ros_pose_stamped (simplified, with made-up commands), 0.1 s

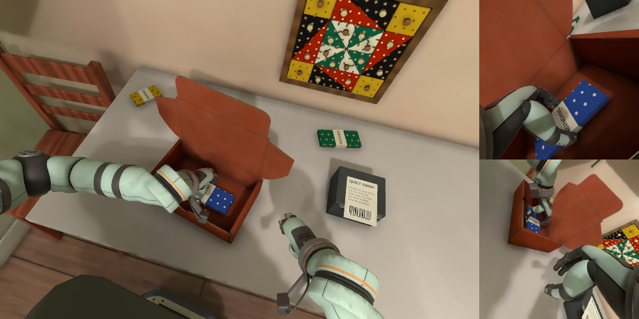R 386 -229 116, 15 -5 -99, 77 63 9, 27, tips 12 20 105, 18 59 105, 3 59 105. L 452 1 17, 0 0 -100, -100 9 0, 49, tips 13 -8 104, 18 -70 105, 4 -70 105. Base. Camera 189 -165 659, 52 16 -84, 39 -92 6
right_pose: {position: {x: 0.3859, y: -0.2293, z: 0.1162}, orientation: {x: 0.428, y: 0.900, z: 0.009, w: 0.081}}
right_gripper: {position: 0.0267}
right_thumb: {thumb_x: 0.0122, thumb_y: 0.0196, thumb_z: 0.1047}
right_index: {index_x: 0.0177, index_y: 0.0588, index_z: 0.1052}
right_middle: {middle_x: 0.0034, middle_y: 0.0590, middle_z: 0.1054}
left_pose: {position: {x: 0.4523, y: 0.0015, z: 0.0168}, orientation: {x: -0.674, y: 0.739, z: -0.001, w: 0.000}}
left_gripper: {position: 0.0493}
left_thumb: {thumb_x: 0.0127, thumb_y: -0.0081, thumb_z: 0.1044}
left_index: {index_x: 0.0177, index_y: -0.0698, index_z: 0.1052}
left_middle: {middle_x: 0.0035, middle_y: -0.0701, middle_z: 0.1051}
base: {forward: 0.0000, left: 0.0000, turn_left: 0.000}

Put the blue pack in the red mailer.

right_pose: {position: {x: 0.3860, y: -0.2294, z: 0.1163}, orientation: {x: 0.428, y: 0.900, z: 0.009, w: 0.081}}
right_thumb: {thumb_x: 0.0119, thumb_y: 0.0201, thumb_z: 0.1040}
right_index: {index_x: 0.0177, index_y: 0.0595, index_z: 0.1051}
right_middle: {middle_x: 0.0035, middle_y: 0.0590, middle_z: 0.1054}
left_pose: {position: {x: 0.4520, y: 0.0020, z: 0.0167}, orientation: {x: -0.674, y: 0.739, z: 0.000, w: 0.001}}
left_gripper: {position: 0.0356}
left_thumb: {thumb_x: 0.0127, thumb_y: -0.0101, thumb_z: 0.1044}
left_index: {index_x: 0.0182, index_y: -0.0684, index_z: 0.1052}
left_middle: {middle_x: 0.0030, middle_y: -0.0692, middle_z: 0.1052}
base: {forward: 0.0001, left: 0.0000, turn_left: 0.000}
